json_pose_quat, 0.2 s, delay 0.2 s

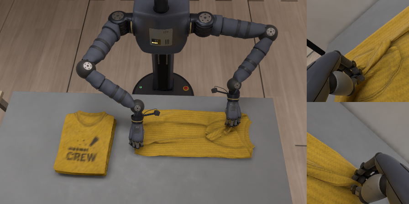R 627 -91 830, 16 0 -99, 99 0 16, 8, tips 15 35 123, 21 57 126, 3 60 125, -14 60 123, -30 63 111. L 495 377 843, 23 0 -97, -97 -1 -23, 0, tips 14 -57 116, 22 -49 123, 3 -54 124, -14 -60 123, -30 -64 111. Base. Camera 1099 54 2179, -48 -6 -88, -5 100 -4
{"right": {"position": [0.627, -0.091, 0.830], "rotation": [0.057, 0.704, 0.706, 0.058], "gripper": 0.008, "thumb": [0.015, 0.035, 0.123], "index": [0.021, 0.057, 0.126], "middle": [0.003, 0.060, 0.125], "ring": [-0.014, 0.060, 0.123], "little": [-0.030, 0.063, 0.111]}, "left": {"position": [0.495, 0.377, 0.843], "rotation": [0.083, -0.704, 0.700, -0.081], "gripper": 0.000, "thumb": [0.014, -0.057, 0.116], "index": [0.022, -0.049, 0.123], "middle": [0.003, -0.054, 0.124], "ring": [-0.014, -0.060, 0.123], "little": [-0.030, -0.064, 0.111]}, "base": [0.000, 0.000, 0.000]}

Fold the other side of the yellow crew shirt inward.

{"right": {"position": [0.627, -0.090, 0.831], "rotation": [0.018, 0.706, 0.708, 0.015], "gripper": 0.041, "thumb": [0.015, 0.019, 0.124], "index": [0.021, 0.075, 0.125], "middle": [0.004, 0.075, 0.125], "ring": [-0.013, 0.075, 0.122], "little": [-0.028, 0.077, 0.110]}, "left": {"position": [0.494, 0.377, 0.845], "rotation": [0.074, -0.705, 0.701, -0.075], "gripper": 0.040, "thumb": [0.015, -0.019, 0.124], "index": [0.021, -0.074, 0.125], "middle": [0.004, -0.074, 0.125], "ring": [-0.013, -0.074, 0.122], "little": [-0.028, -0.077, 0.110]}}
